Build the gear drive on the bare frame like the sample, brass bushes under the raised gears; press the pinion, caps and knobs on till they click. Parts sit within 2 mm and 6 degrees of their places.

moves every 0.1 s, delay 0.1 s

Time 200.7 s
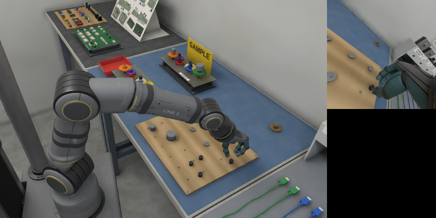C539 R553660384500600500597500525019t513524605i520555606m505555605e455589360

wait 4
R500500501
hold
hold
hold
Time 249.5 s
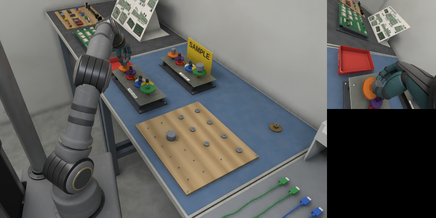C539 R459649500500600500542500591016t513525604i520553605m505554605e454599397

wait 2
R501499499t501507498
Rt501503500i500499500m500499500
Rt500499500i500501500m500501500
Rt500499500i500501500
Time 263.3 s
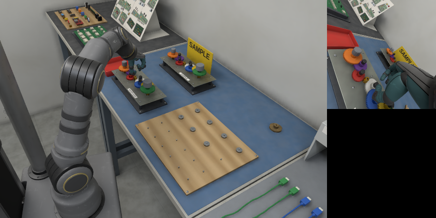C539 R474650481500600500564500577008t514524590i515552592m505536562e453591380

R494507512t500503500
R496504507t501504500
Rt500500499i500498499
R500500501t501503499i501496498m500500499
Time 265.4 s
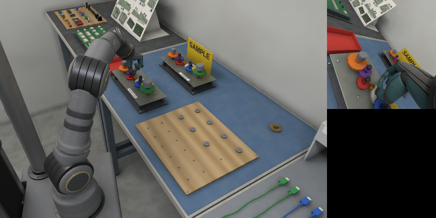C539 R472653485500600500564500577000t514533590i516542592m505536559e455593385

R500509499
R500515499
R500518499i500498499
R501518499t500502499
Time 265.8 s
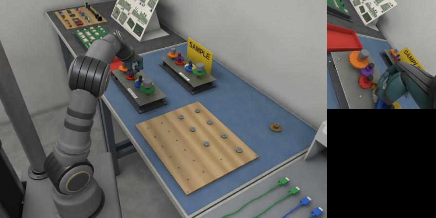C539 R472656485500600500564500577000t515533590i516542592m505537557e455593386

R501516499
R501515499
R500518499
R501519499i500498500
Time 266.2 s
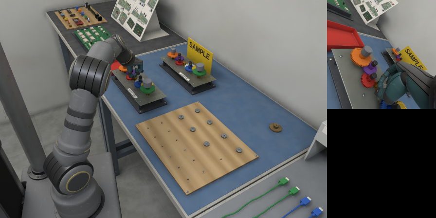C539 R472659485500600501564499577000t514533589i516542590m505537557e455594387

R501519499
hold
R501516499
R501504499
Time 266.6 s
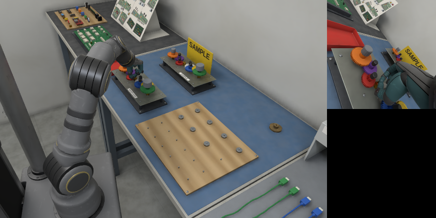C539 R472659485500600502563498577000t514533588i516542589m505537557e456594387

R500493499
R500490499
hold
hold
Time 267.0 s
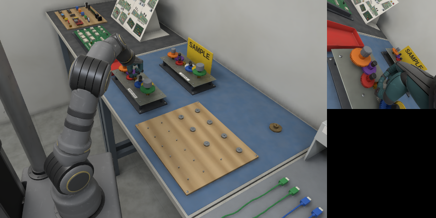C539 R472658485500600500564500577000t514533590i516542591m505537557e455594386

R501497499
hold
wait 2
R500495499500501500500
R498491500500502500500
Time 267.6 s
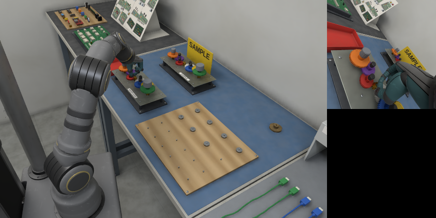C539 R472657485500600500564500577000t514533590i516542592m505537557e455594386

R494486503500506500500
R491484506500509500500
R489489508500511500500
R488497508500511500500
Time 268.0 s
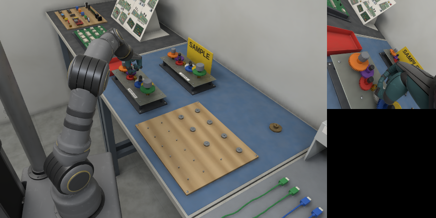C539 R471653486500600500567500574000t514533590i516542592m505537557e454594387

R491507506500508500500
R494513503500505500500
R498515501
R500515499
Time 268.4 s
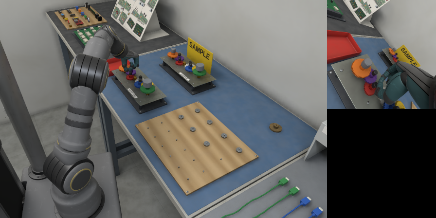C539 R467654488500600500574500567000t514533590i516542592m505537557e453595391

R501514499
R500517499500500500500
R501519499
R501519499
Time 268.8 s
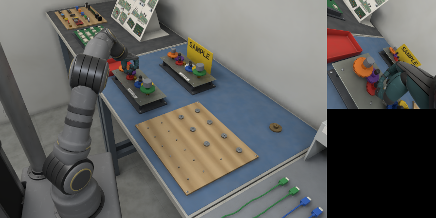C539 R467656489500600501575499566000t514533589i516542590m505537557e453596392

hold
R501516499
R501504499
R500492499
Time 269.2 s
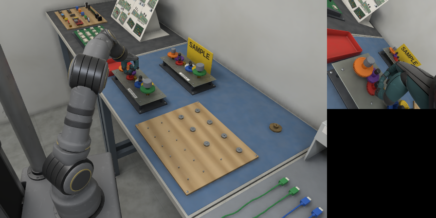C539 R467656489501600502575498566000t514533588i516542589m505537557e453596392

R500490499
hold
R501494499
R501497499
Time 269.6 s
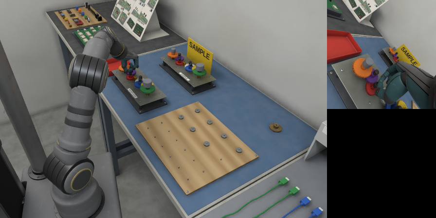C539 R467654489500600500575500566000t514533590i516542592m505537557e453596391

hold
hold
hold
R501494504500498500500
R501489510500496500500
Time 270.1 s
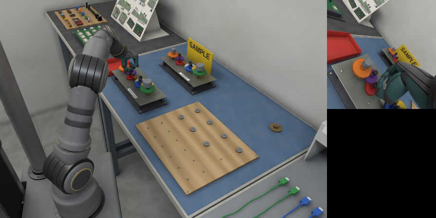C539 R467654489500600500575500566000t514533590i516542592m505537557e453595391

R501487517500493500500
R501489519500492500500
R500499516500493500500
R500509510500495500500e508508508
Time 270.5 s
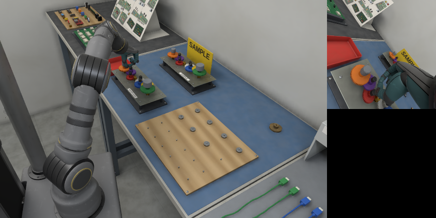C539 R467650493500600500571500571000t514533590i516542592m505537557e454597394

R500515504
R501517501
R501516499
R501517499
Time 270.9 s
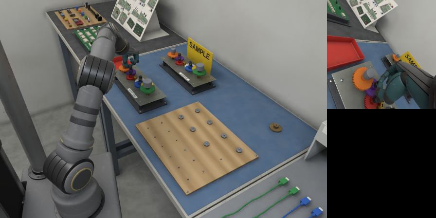C539 R467653496501600500568500574000t514533590i516542591m505537557e456599396

R501519499
R501519499
hold
R501516499
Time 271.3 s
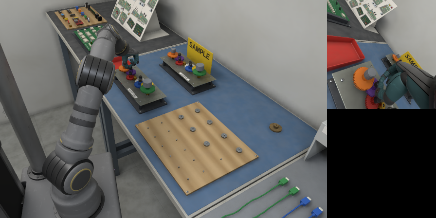C539 R467654496501600501568498574000t514533588i516542589m505537557e456599396

R501504499
R501492499
R501490499
hold
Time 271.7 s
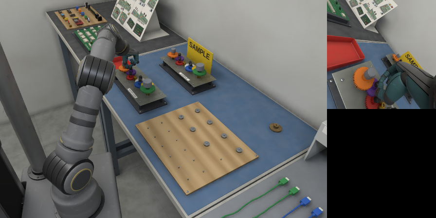C539 R467654496500600500568500574000t514533589i516542590m505537557e456599396

hold
hold
hold
hold
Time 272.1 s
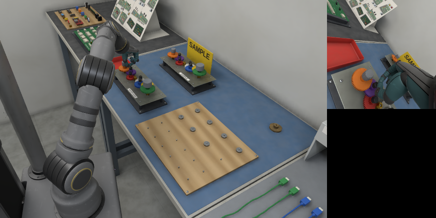C539 R467652496500600500568500574000t514533590i516542592m505537557e456599396

hold
R505498494
R511496487
R520493475
R527493466
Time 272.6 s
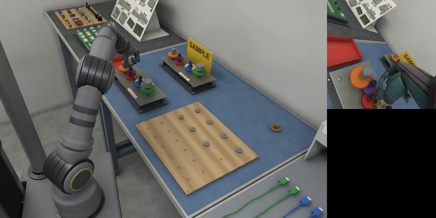C539 R469651494500600500568500574000t514533590i516542592m505537557e456598395

R527498464
R524505468
R516513479
R509517488
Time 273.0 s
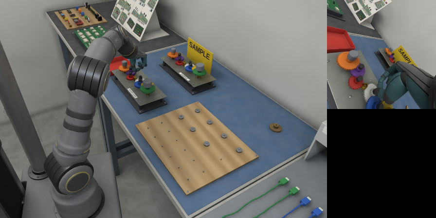C539 R477651483500600500568500574000t514533590i516542592m505537557e455593385

R504518495
R502517498
R501516499
R500517499
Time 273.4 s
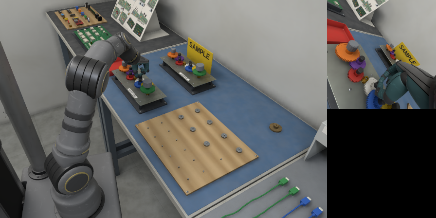C539 R478655481501600500568499574000t514533590i516542591m505537557e455592383

R500518499
R501519499499500501500
hold
R501516499
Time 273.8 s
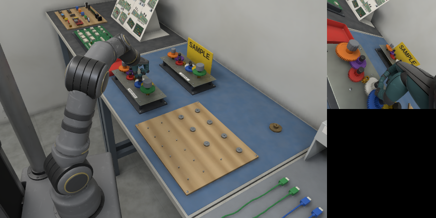C539 R478656481501600502568498574000t514533588i516542589m505537557e455592383

R500504499
R500492499
R500490499
R500490499
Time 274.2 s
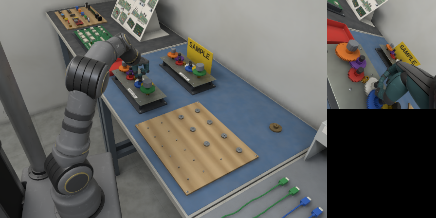C539 R478656481500600500568500574000t514533590i516542591m505537557e455592383

hold
hold
hold
hold
R501494494
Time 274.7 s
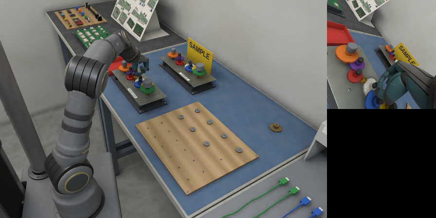C539 R478653481500600500568500574000t514533590i516542592m505537557e454592383

R501489488
R501487481
R501489478
R501499481
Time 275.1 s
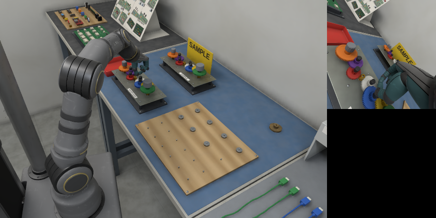C539 R478651477500600500568500574000t514533590i516542592m505537557e452591380

R501509487
R501516493
R501517497
R500516499
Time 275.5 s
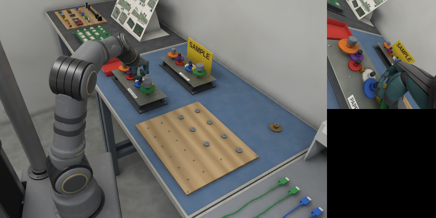C539 R478653473500600500568500574000t514533590i516542591m505537557e449589376

R500517499
R501519499
R501519499
hold
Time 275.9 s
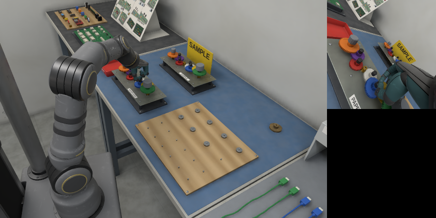C539 R478654473501600502568498574000t514533588i516542589m505537557e449589377

R501516499
R501504499
R501492499
R501490499
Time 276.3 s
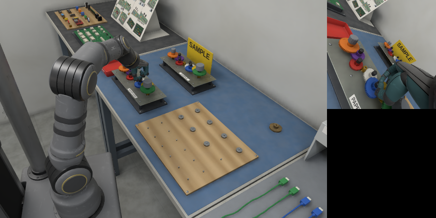C539 R478654473500600501568499574000t514533588i516542589m505537557e449589377

hold
hold
Rt501503499
hold
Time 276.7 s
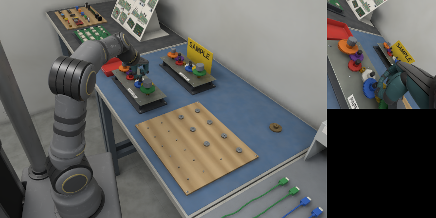C539 R478652473500600500568500574000t514533590i516542592m505537557e448589376

hold
R503495498500501500500
R506491496500503500500
R512485492500507500500
R517484489500511500500
R519490489500512500500
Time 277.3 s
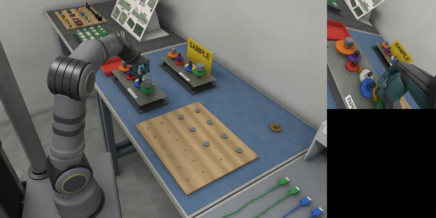C539 R479650472500600500570500572000t514533590i516542592m505537557e448589376

R517499490500510500500
R512510493500507500500
R507516496t501502499
R503518498
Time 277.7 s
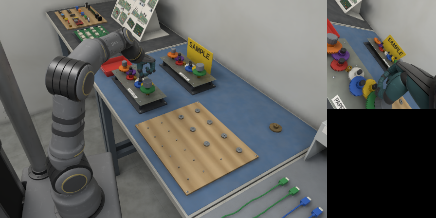C539 R485648469500600500578500563000t514533590i516542592m505537557e448588375

R501516499
R500515499i501498499
R500517499
R501518499i500498500
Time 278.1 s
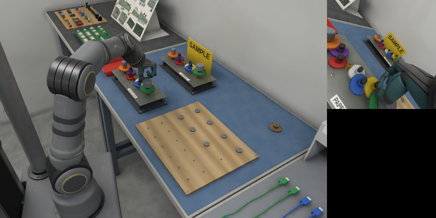C539 R485652469501600501579499562000t514533589i516542590m505537557e448589376

R500519499
hold
R501516499
R501504499
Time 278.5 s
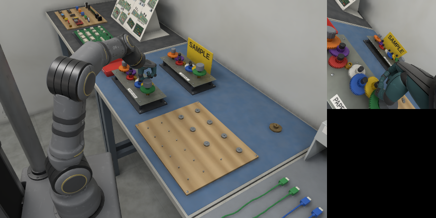C539 R485652469501600502578498562000t514533588i517542588m505537557e448589376

R501492499
R500490499
R500490499
hold
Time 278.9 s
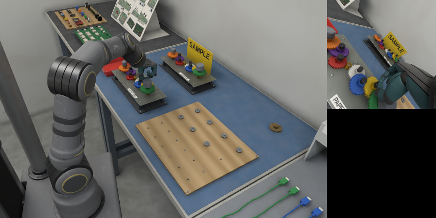C539 R486651469500600500579500562000t514533590i516542591m505537557e448589376

hold
hold
hold
hold
R501495498
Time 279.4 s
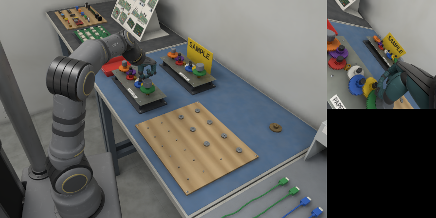C539 R485649469500600500578500562000t514533590i516542591m505537557e448589375

R501489496
R502481489
R502478482
R503484476
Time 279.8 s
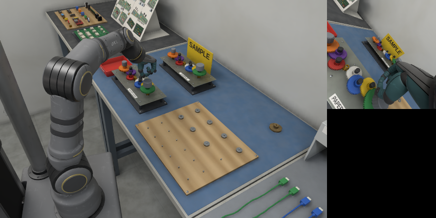C539 R485646467500600500578500562000t514533590i516542591m505537557e446588374

R503494476
R503506482
R502514489
R501517495
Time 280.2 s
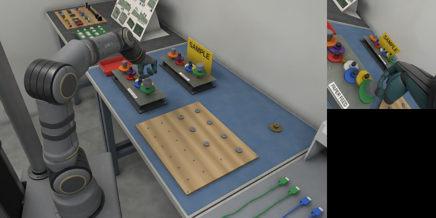C539 R486644461500600500578500562000t514533590i516542591m505537557e439587370

R501517498
R501516499
R500517499
R501518499
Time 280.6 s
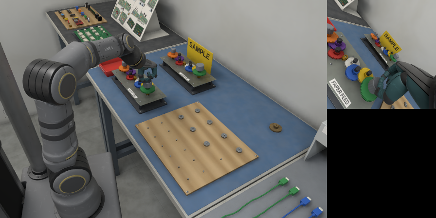C539 R486647460501600501578499562000t514533589i516542590m505537557e439587369

R501519499
hold
R500516499
R500505499
R500493499
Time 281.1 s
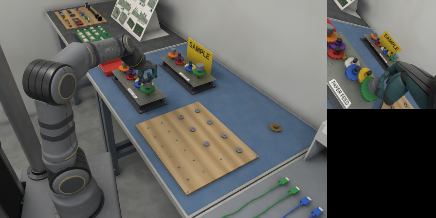C539 R486648460501600502578498562000t514533588i517542589m505537557e439587370

R500490499
hold
hold
hold
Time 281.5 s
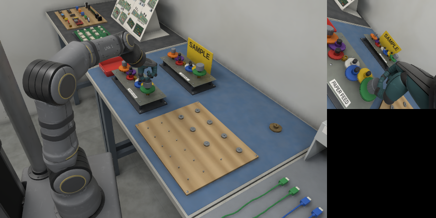C539 R486646460500600500578500562000t515533590i516542591m505537557e439587369

hold
hold
R499497503
R495495508500499500500
R488493520500497500500
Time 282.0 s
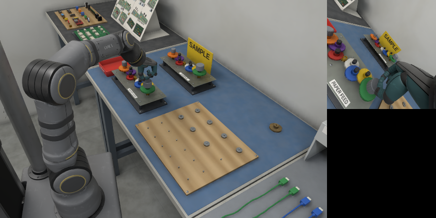C539 R486645460500600500578500562000t515533590i516542591m505537557e439587369

R480494531500495500500
R472495544500493500500e533508524
R467497551501492500500e537513533
R464498556501491500500
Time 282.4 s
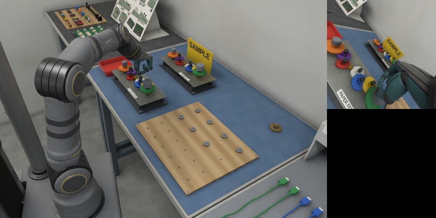C539 R481643469500600499576500565000t515533590i516542591m505537557e445588374

R463498557501491500500
R463500556501492500500
R465502553501492500500
R471508543501494500500
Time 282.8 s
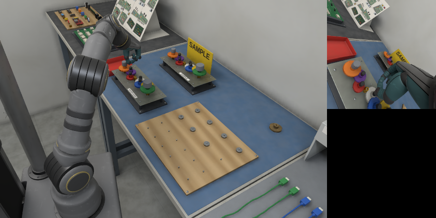C539 R469642487500600499569500573000t515533590i516542591m505537557e455594388

R479514533500495500500
R488518519
R494520509
R499519502501499500500
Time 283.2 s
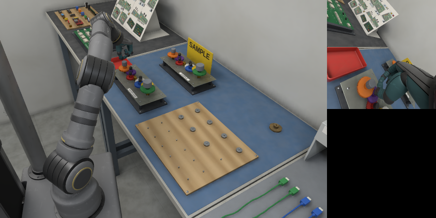C539 R461646500500600499564500577000t515533590i516542591m505537557e455602400

R500517500
R501515499t500502499i500498499
R501517499
R501519499
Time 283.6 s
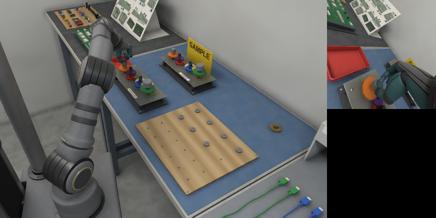C539 R460650501501600501564499577000t514533589i516542590m505537557e455602400

R501519499
Ri500498501
R501516499
R501504499
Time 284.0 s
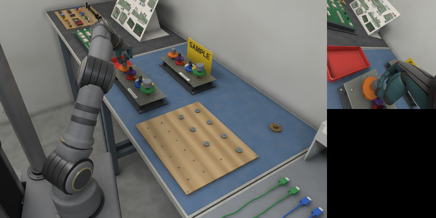C539 R460651501501600502564498577000t514533588i516542589m505537557e456602400

R501492499
R501490499
hold
R500494499
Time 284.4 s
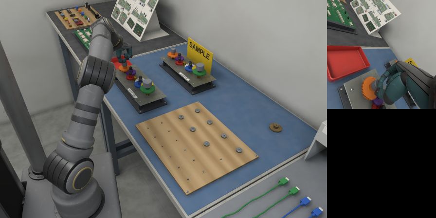C539 R460650501500600500564500577000t514533590i516542591m505537557e455602400

R500497499
hold
hold
hold
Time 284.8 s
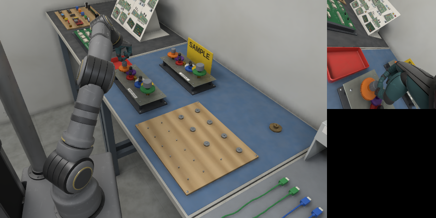C539 R460648501500600500564500577000t514533590i516542591m505537557e455602400

R501493499
R501485497
R499470491
R498458484
R497448475
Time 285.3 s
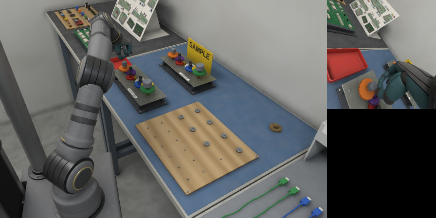C539 R460644500500600500564500577000t514533590i516542591m505537557e455601400

R496446469
R496454471
R496466477
R499480486e500496492
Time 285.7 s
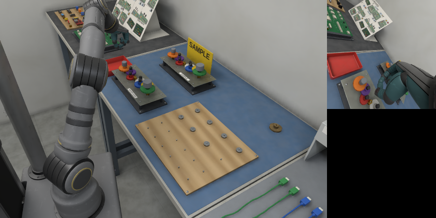C539 R459628492501600500564499577000t514533590i516542591m505537557e452596392

Re502499497
hold
hold
hold
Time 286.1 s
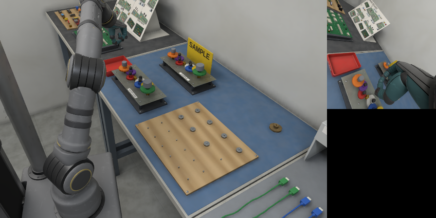C539 R458623488500600500564500577000t514533590i516542591m505537557e452595390

hold
Rt501499503i500503504m500500503
Rt499487512i498518513m500499517
Rt499472515i499533515m499519540
Rt500462510i501538508m498541544
Rt499470503i503528501m499546530
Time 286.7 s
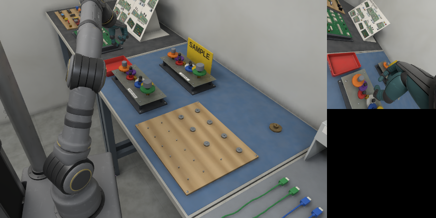C539 R458623488500600500564500577014t514521601i514559605m505536576e452595390

Rt499481498m500533510
Ri502507498m500516500
Rm500511499
hold
